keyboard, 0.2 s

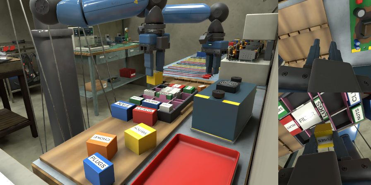R 49 157 648, 0 100 -1, -78 -1 -63, 36. L 301 197 799, 0 100 0, 49 0 -87, 23. Base. Camera 281, -1 34 94, 100 3 0

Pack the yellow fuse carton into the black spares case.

R> d23 w41 q9 x2 L> d4 w5 q1
